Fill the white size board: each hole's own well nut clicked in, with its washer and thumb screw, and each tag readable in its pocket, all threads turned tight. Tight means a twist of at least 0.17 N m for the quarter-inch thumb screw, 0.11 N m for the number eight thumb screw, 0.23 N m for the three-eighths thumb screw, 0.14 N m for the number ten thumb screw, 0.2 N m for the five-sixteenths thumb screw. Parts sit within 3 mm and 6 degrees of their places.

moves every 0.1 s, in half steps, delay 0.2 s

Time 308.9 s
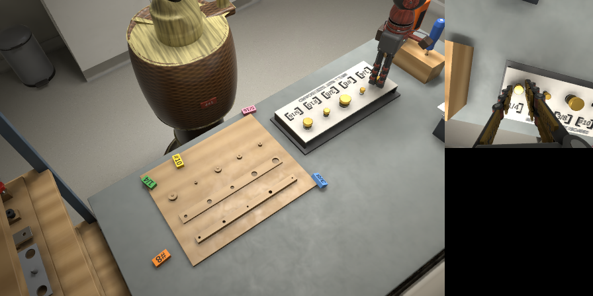C554 R600702452500600499442499419030e521566476

R498498500500496500500
hold
hold
hold
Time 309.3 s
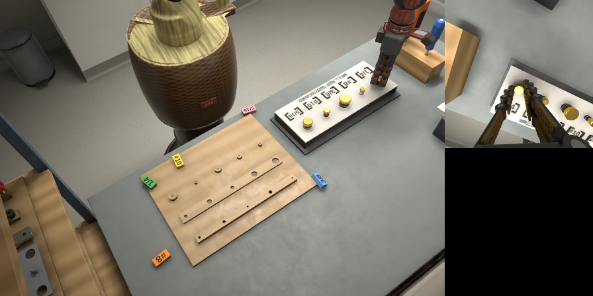C554 R601702452500600500451499413022e521566476

hold
R496496501500546500500
R496496501500592500500
R496496501500618500500
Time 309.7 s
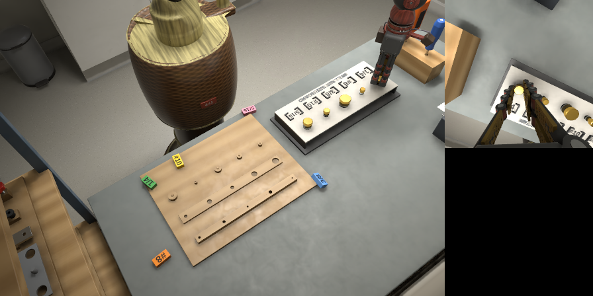C554 R601702452500600500450500413021e521566475

R496496501500618500500
R496496501498618500500
R496496501498618500500
R496496501498618500500
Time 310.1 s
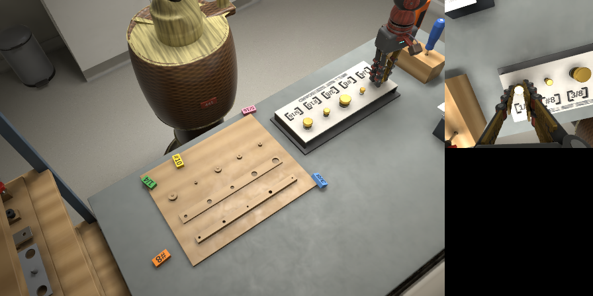C554 R601702452500600500403500475021e521566475

R496496501500618500500
R494496501500618500500
R494496501500620500500
R494496501498620500500
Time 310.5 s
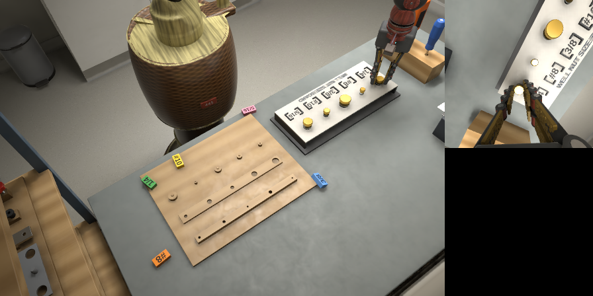C554 R601702451500600500416500554021e521566475

R494496501498618500500
R494496501498618500500
R494496501500618500500
R496496501500618500500
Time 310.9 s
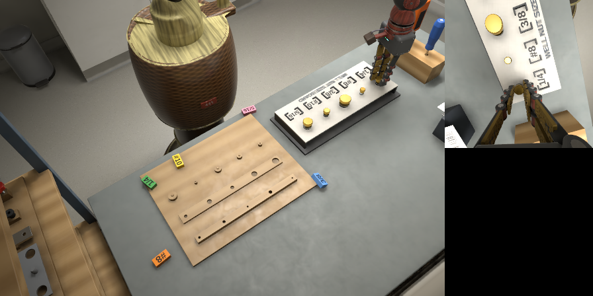C554 R601702451500600500483500599021e521566475

R496496501498618500500
R496496503498620500500
R496496503498620500500
R496496503500618500500
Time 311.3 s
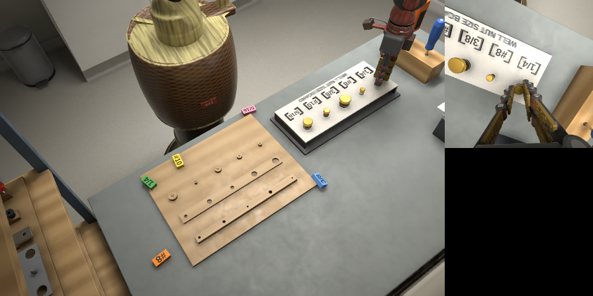C554 R601702451500600500561500579021e521566475

R496496501500618500500
R496496501498618500500
R496494501498618500500
R496494501500618500500
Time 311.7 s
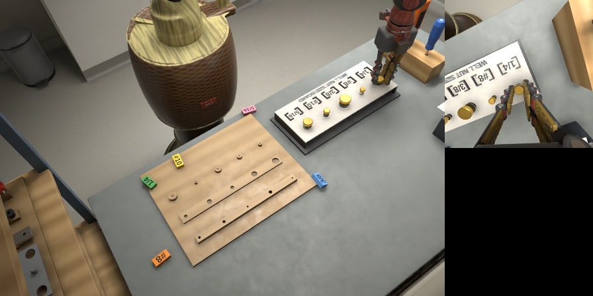C554 R601702451500600500600500509021e521566475

R496494501500618500500
R496494501500618500500
R496494501498620500500
R496494501498620500500
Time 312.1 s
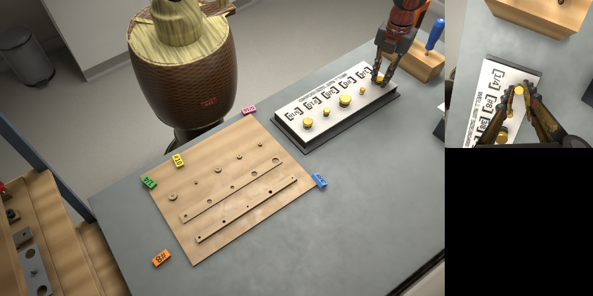C554 R601702451500600500574500433021e521566475

R496494501498612500510
R496494501500578500509
R496494501500542500500
hold
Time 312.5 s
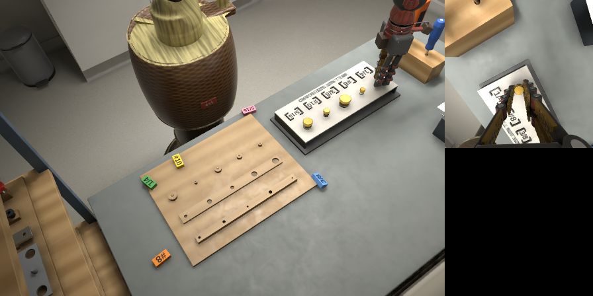C554 R601702452500600500505500400021e521566475

R498494500498496500500
R498496500500454500500
R498498502500412500500
R498498500500388500500
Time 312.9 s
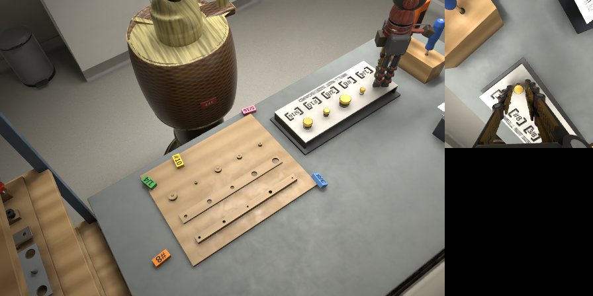C554 R600702451500600500498500400030e521566475

R498496500500382500500
R498496500502382500500
R496496501502382500500
R496496501500382500500
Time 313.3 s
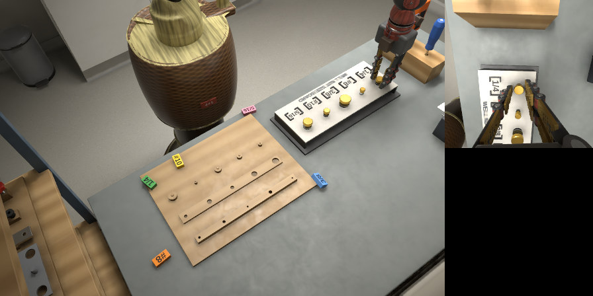C554 R601702451500600500568500427030e521567475

R496496501500380500500
R498496502500380500500
R498496500502382500500
R498496500502382500500
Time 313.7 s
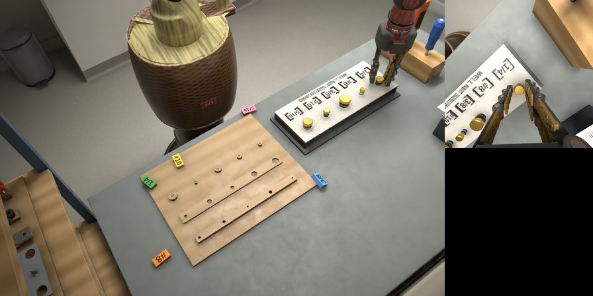C554 R600702451500600500600500500030e521566475

R496496501500382500500
R496496503500382500500
R498496502500382500500
R498496500500382500500
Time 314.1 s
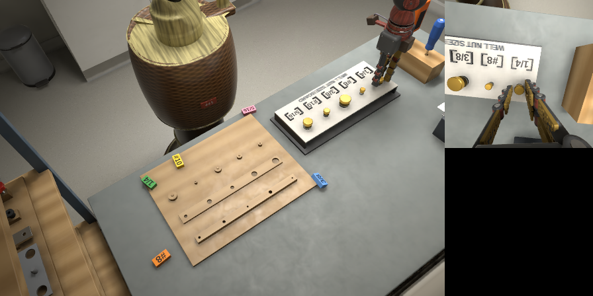C554 R600702451500600500568500574030e521567475

R498496500500382500500
R496496501500382500500
R496496501502382500500
R496496501502382500500
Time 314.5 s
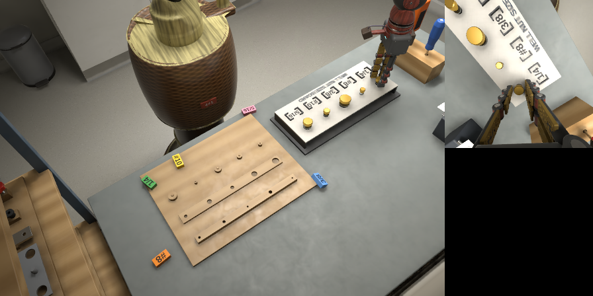C554 R601702451500600500492500600030e521567475

R498496500500382500500
R498496500500380500500
R498496502500380500500
R498496500500382500500
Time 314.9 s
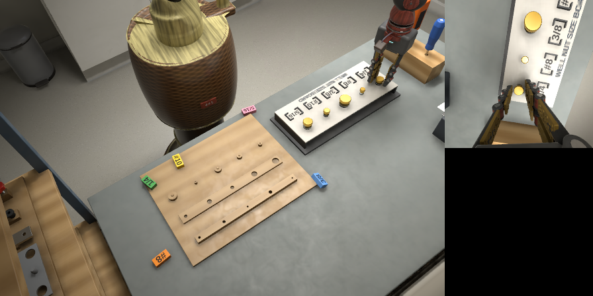C554 R600702451500600500421500562030e521567475

R496496503500382500500
R496496501502382500500
R496496501502382500500
R498496500502382500500
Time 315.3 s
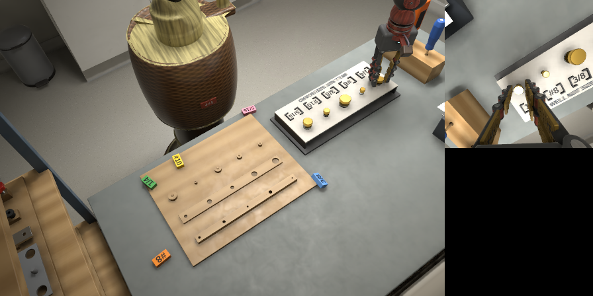C554 R600702452499600499401499484030e521567475

R498496502500388498470
R498496502500420498500
R496494501500458500500
R496496501500486500500
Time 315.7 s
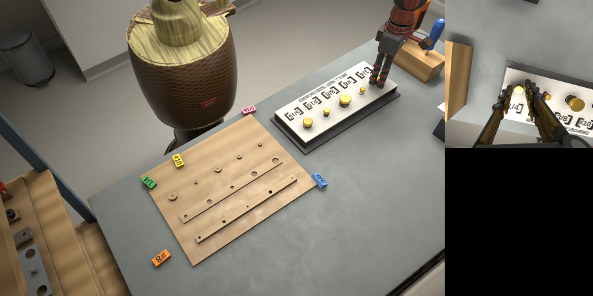C554 R601702451500600500442500419030e521567475

R498498500500496500500
hold
hold
R498498500500546500500
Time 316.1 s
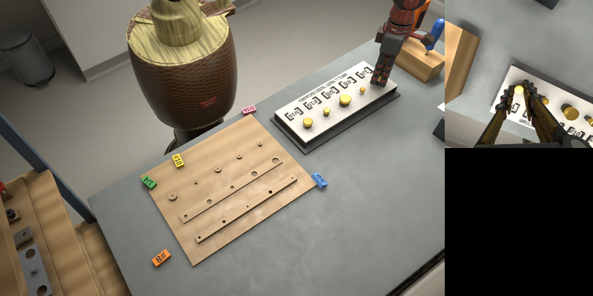C554 R601702452500600500452500413022e521567475

R498498500500592500500
R496498499500618500500
R496498499498620500500
R496498499498620500500
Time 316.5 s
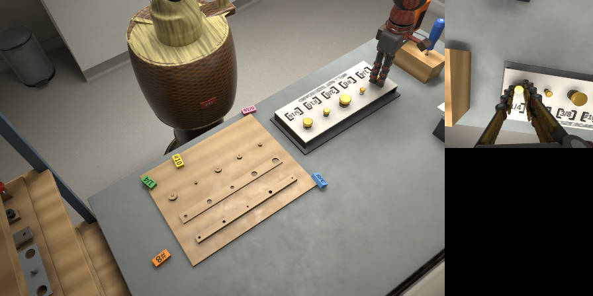C554 R601702452500600500422500438021e521567475

R496498499498620500500
R496498499498620500500
R496498499498620500500
R494498499498618500500
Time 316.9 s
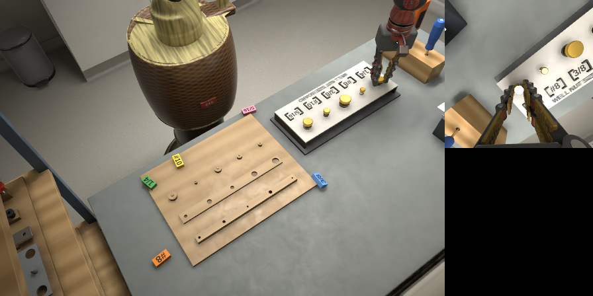C554 R601702452500600500401500516021e521567475

R494498501500618500500
R494498501500620500500
R494496501500620500500
R494496501498620500500
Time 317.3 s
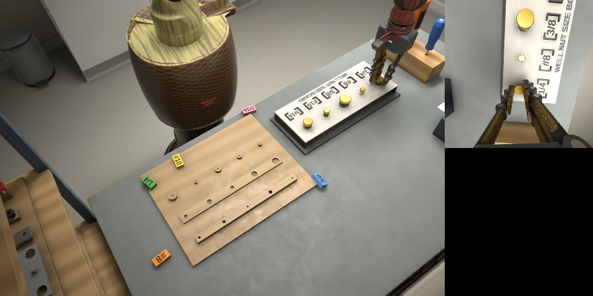C554 R601702451500600500444500583021e521567475

R494496501498620500500
R494496501500620500500
R494496501500620500500
R494496501500620500500
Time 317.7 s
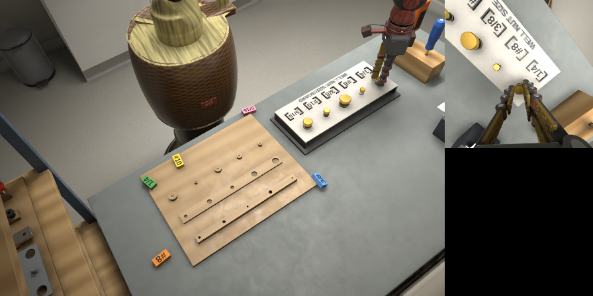C554 R601702451500600500524500597021e521567475

R494496503500620500500
R496496503500618500500
R496496503500618500500
R496496503500620500500
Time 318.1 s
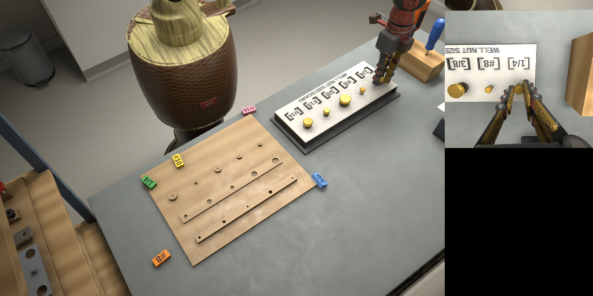C554 R601702451500600500588500548021e521567475

R496496503500620500500
R496496503500618500500
R496496503500618500500
R498496502500618500500
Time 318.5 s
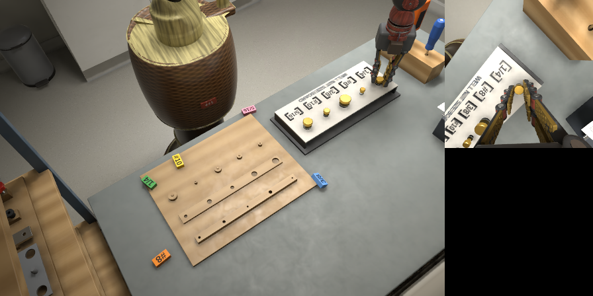C554 R600702451500600500595500468021e521567475

R498496502500620500500
R498496500500620500500
R498496500500612500510
R498496500500578500509
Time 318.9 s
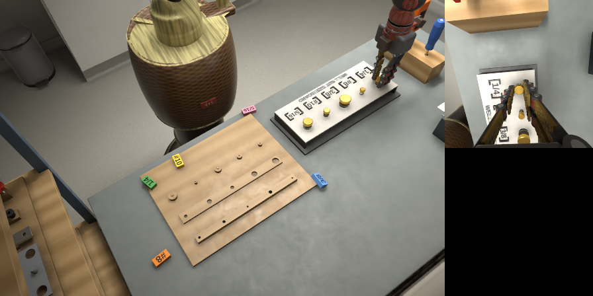C554 R600702451500600500540500409021e521567475

R498496500500542500500
hold
R498496500500496500500
R496496501500454500500
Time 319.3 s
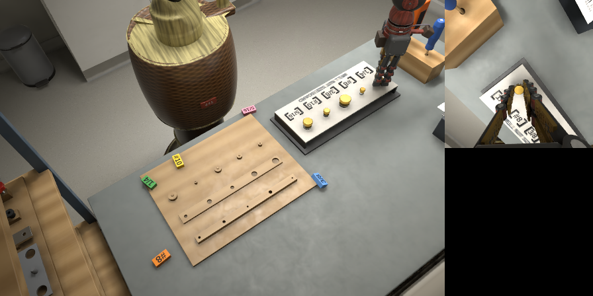C554 R600702452500600500494500400022e521567475

R496496501500412500500
R496496501500388500500
R496496503500382500500
R498496502500382500500
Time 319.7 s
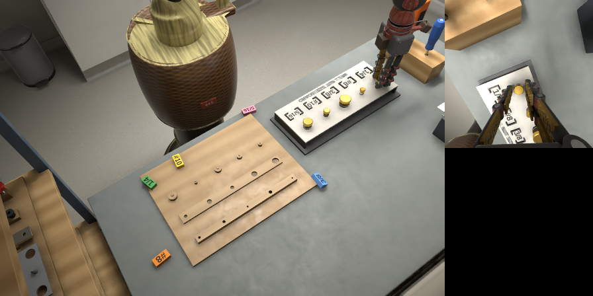C554 R600702451500600500532500405030e521567475

R498496500500382500500
R498496500500382500500
R496496501500380500500
R496496501500380500500
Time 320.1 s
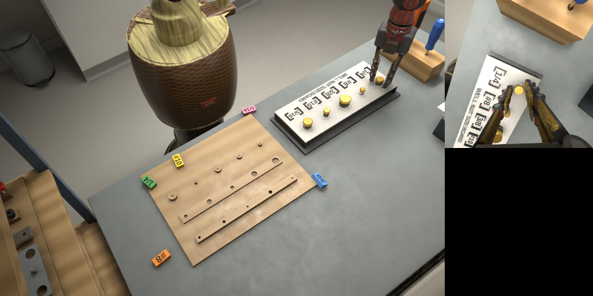C554 R601702451500600500591500459030e521567475

R496496501500382500500
R498496500500382500500
R498496500500382500500
R498496500500382500500
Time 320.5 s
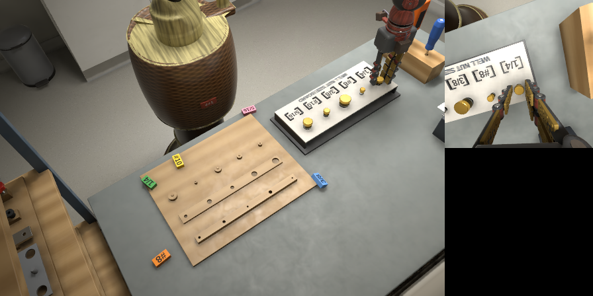C554 R600702451500600499592500540030e521567475

R496496501500382502500
R496496501500382502500
R498496502500382500500
R498496502502382500500
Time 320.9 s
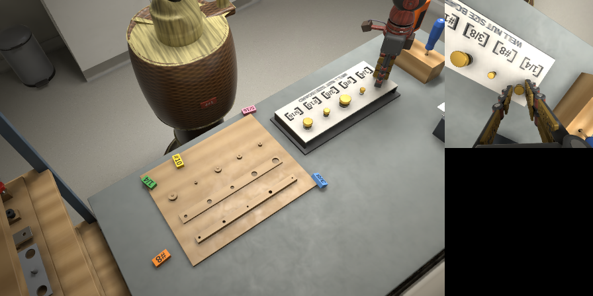C554 R600702451500600500533501594030e521567475

R496496501502382500500
R498496500500382500500
R498496500500382498500
R498496502500380500500
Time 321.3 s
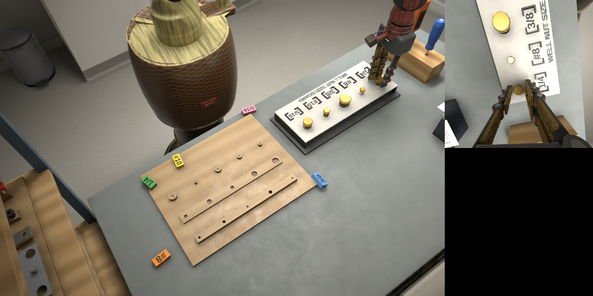C554 R600702451500600500453500588030e521567475

R496496501500382500500
R498496500500382500500
R498496500502382500500
R496496501502382500500
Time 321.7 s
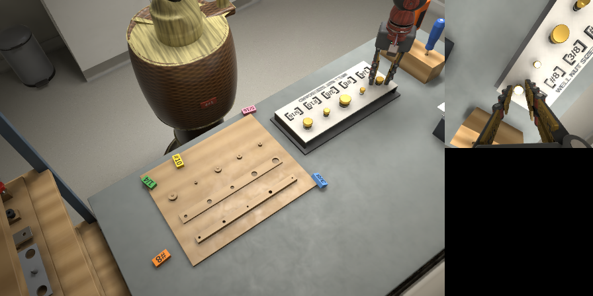C554 R600702451500600500403500526030e521567475

R496496501500382500500
R496494501500382498500
R498494502500388500470
R498496502500420500500
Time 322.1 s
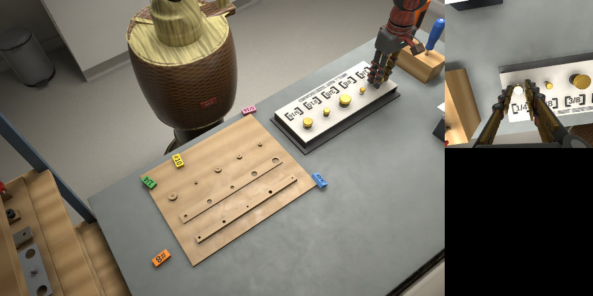C554 R600702451500600500416499446030e521567475

R498498502500458500500
R496498501500484500500
hold
hold
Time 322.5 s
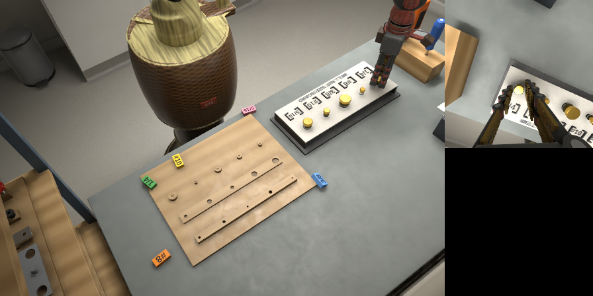C554 R601702452500600499450499413028e521567476

hold
hold
hold
R496496501500546498500
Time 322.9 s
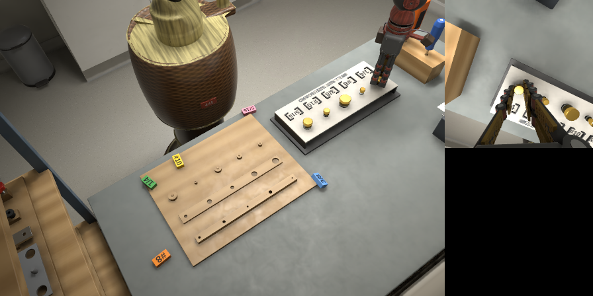C554 R601702452500600500451499413021e521567476

R496496501500594498500
R496496501500620500500
R496496499500620500500
R496496499500620500500
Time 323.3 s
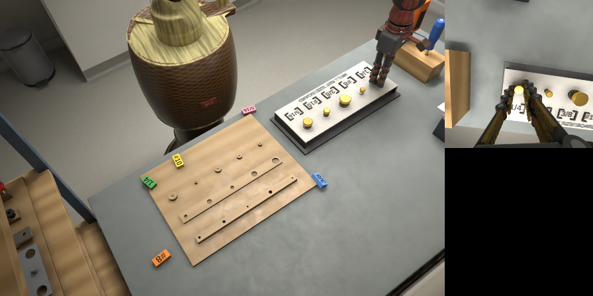C554 R601702452500600500421500439021e521567476

R496496499500620500500
R496496501500620500500
R496496501500620500500
R496496501500620500500
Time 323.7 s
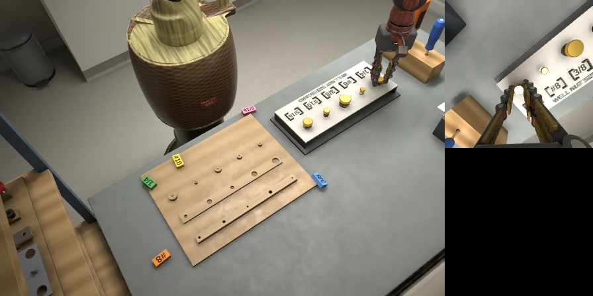C554 R601702452500600500402500517021e521567475

R494496501498620500500
R494496501498622500500
R494496501500622500500
R494496501500620500500
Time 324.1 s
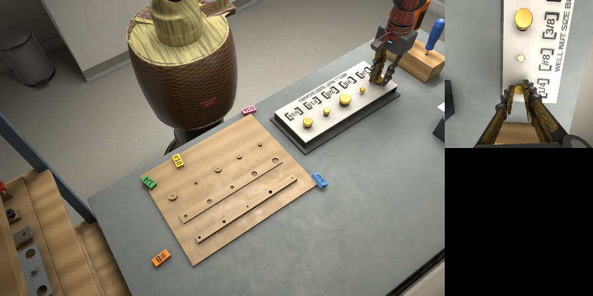C554 R601702451500600500446500584021e521567475

R494496501500620500500
R496496501500620500500
R496496501500622500500
R496496501500622500500
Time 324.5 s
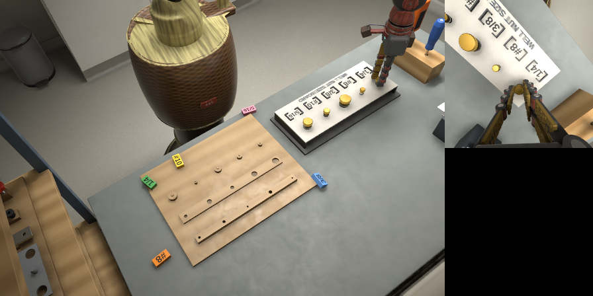C554 R601702451500600500526500596021e521567475

R496496501500622500500
R496496501500622500500
R496496501498620500500
R496496501498620500500
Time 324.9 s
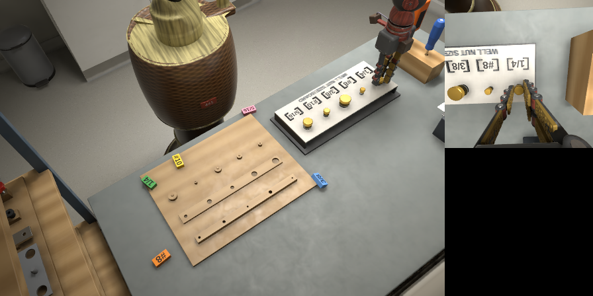C554 R601702452500600500589500545022e521567475

R496496501500622500500
R496496501500622500500
R496496501500622500500
R496496501500620500500
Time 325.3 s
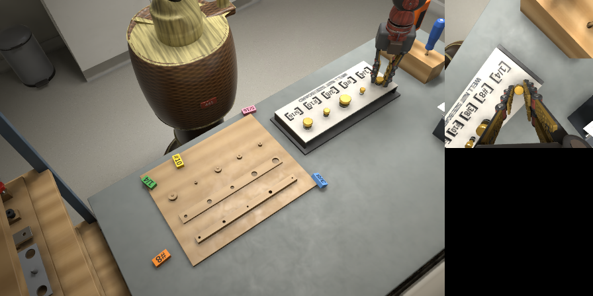C554 R601702451500600500593500464022e521567475

R496496501500622500500
R496496501500622500500
R496496501498614500500
R498496500500574500500
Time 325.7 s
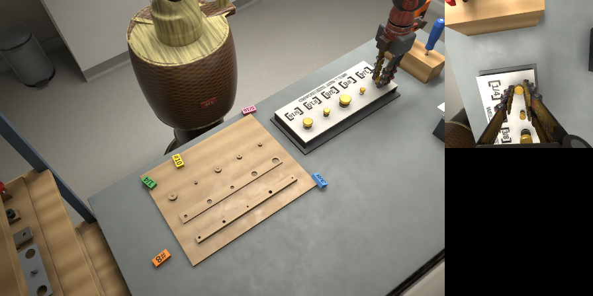C554 R601702451500600500536500407022e521567475

R498496500500532500510
R496496501500508500509
hold
hold
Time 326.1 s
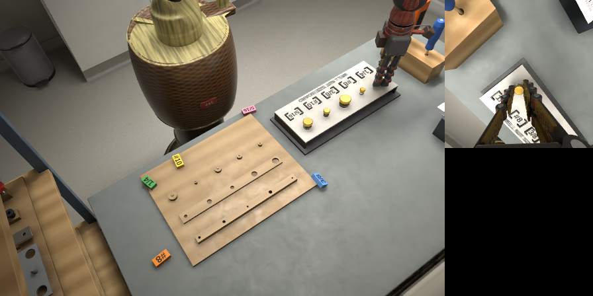C554 R601702452500600500494500400021e521567475

hold
hold
hold
hold
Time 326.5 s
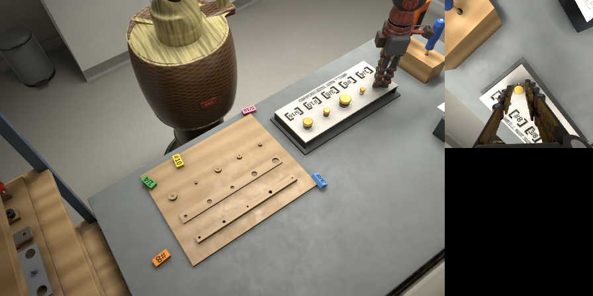C554 R600702451500600500493500400031e521567475

hold
R498492500
R498488500
R498484500
R496482501500498500492
R496478501500492500500
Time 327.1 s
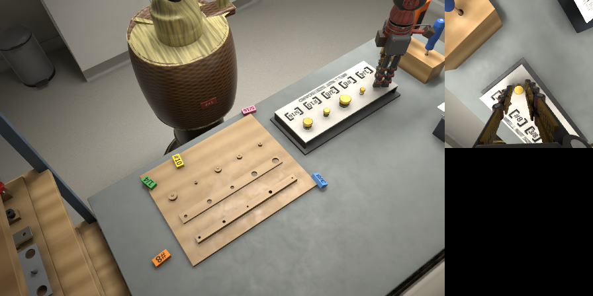C554 R601702451500600500493500400030e521567475

R496476501500484500500
R494474499500468500500
R491474497500452500500
R491476497500432500500
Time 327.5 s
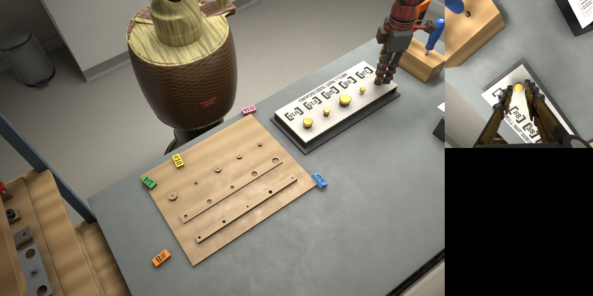C554 R600698451500600500499500400026e520565476

R489480498500418500500
R487484496500404500500
R487488494502398500500
R489490494502394500500
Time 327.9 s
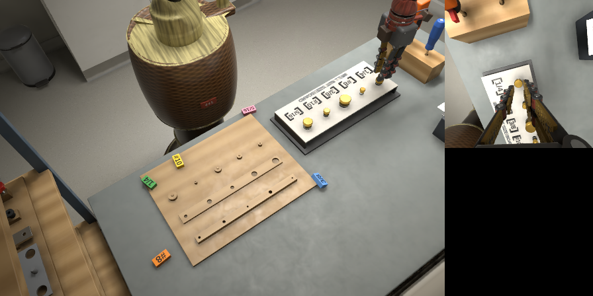C554 R599694451500600499541499409022e517562476

R489494494500392500500
R487494494500392500500
R487496496500392500500
R487496494500392500500
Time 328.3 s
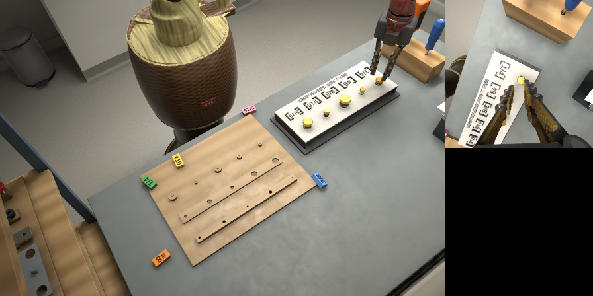C554 R597693449500600500591500460022e516561475

R487498494500392500500
R487496494500392500500
R487496496500392500500
R487496496500392500500
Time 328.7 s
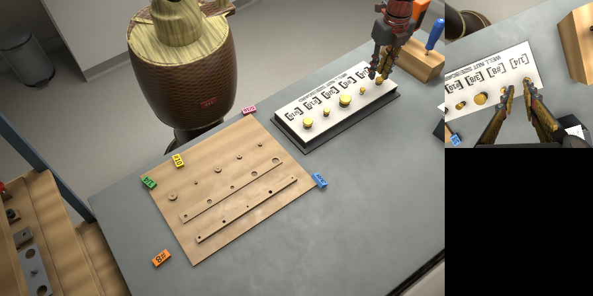C554 R595693448500600500594500533022e515560475

R487496496500392500500
R489496494500392500500
R487496494500392500500
R487498494500392500500
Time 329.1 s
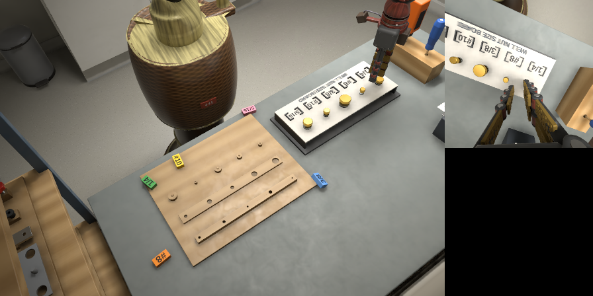C554 R593693447500600500546500589022e513560474

R487496496500392500500
R487496496500392500500
R487496494500392500500
R487496494500392500500
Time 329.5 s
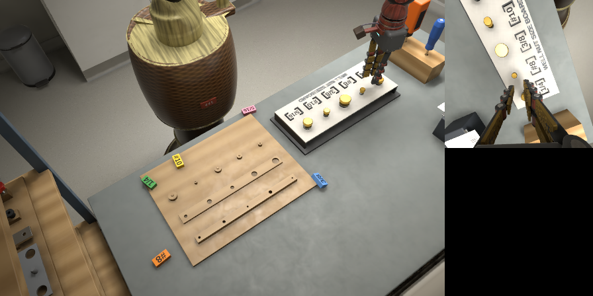C554 R591693446500600500473500596022e512559474

R489496494500392500500
R489496496500392500500
R487496496500392500500
R487496496500392500500
